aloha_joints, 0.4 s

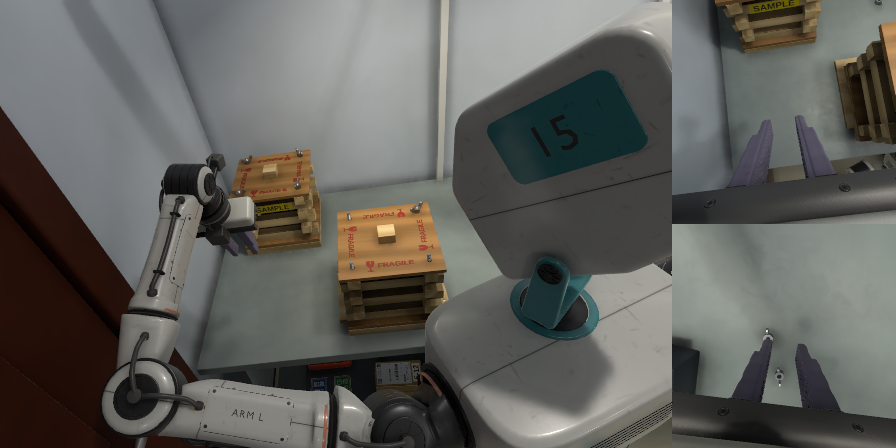R joints 118 52 -124 81 -71 82 37, 516 -376 86, -1 0 -100, 25 97 0, 32. L joints 127 63 -100 92 104 -90 10, 518 347 270, 36 -14 -92, -35 -94 1, 31. Torso joints 272. Base. Camera -154 321 846, 73 -19 -66, -37 -92 -14
[2.212, 1.098, -1.742, 1.601, 1.816, -1.568, 0.174, 0.24, 2.051, 0.905, -2.160, 1.412, -1.244, 1.432, 0.644, 0.25, 0.272, 0.000, 0.000, 0.000]

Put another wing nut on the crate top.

[2.213, 1.099, -1.742, 1.602, 1.816, -1.569, 0.175, 0.24, 1.967, 0.948, -2.164, 1.382, -1.290, 1.363, 0.426, 0.25, 0.272, 0.000, 0.000, 0.000]
